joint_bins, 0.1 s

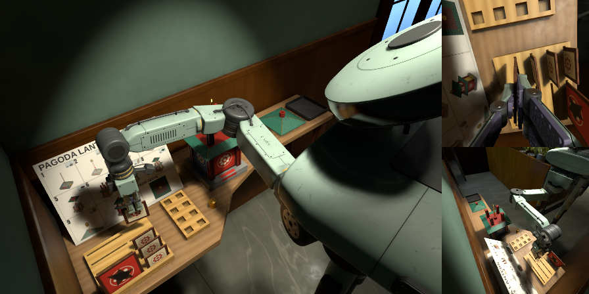R joints 22 98 -82 100 99 -96 7, 670 243 167, 0 0 -100, -96 30 0, 3. Torso joints 602. Base. Camera 56 422 889, 56 -50 -66, -69 -73 -4

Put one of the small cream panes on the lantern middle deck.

136 131 131 129 132 125 138 1 130 128 128 128
